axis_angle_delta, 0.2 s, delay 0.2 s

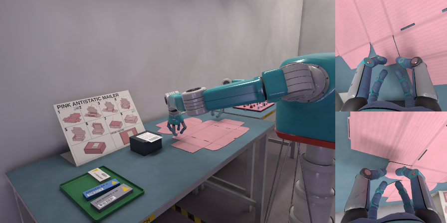R 629 -189 847, 19 31 -93, 35 87 36, 30, tips 0 -22 123, 21 0 123, 0 21 123, -21 0 123. L 621 195 848, 19 -30 -93, -91 -41 -5, 30, tips 0 22 123, 21 0 123, 0 -21 123, -21 0 123. Base. Camera -169 1026 1282, 69 -67 -27, -71 -71 -5

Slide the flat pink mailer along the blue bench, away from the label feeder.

right position: -0.4 0.6 -3.1; rotation: -0.04 0.25 -0.97 0.5; gripper: 3.0; thumb: 0.0 0.0 0.0; index: 0.0 0.0 0.0; middle: 0.0 0.0 0.0; ring: 0.0 0.0 0.0
left position: -0.5 -0.4 -3.1; rotation: 0.53 0.82 0.21 0.1; gripper: 3.0; thumb: 0.0 0.1 0.0; index: 0.1 0.0 0.0; middle: 0.0 -0.1 0.0; ring: -0.1 0.0 0.0
base: 0.0 0.0 0.0
